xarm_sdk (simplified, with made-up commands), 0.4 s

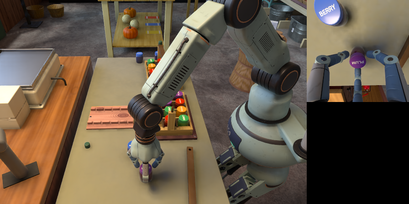R 435 228 54, 0 0 -100, -85 52 0, 49, tips 0 -33 146, 28 16 146, -28 16 146. Base. Camera 436 700 715, -4 -78 -63, -100 4 1
arm.set_servo_cartesian([435.4, 227.6, 53.7, -179.8, 0.1, -121.5])
arm.set_gripper_position(293)
arm.move_thumb(0.0, -32.5, 146.3)
arm.move_index(28.2, 16.1, 146.3)
arm.move_middle(-28.0, 16.2, 146.3)
base.move(0.0, 0.0, 0.0)

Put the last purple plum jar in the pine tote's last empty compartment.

arm.set_servo_cartesian([435.4, 227.6, 51.8, -179.8, 0.2, -121.5])
arm.set_gripper_position(246)
arm.move_thumb(0.0, -28.5, 146.3)
arm.move_index(24.2, 14.1, 146.3)
arm.move_middle(-24.0, 14.2, 146.3)
base.move(0.1, -0.1, 0.0)
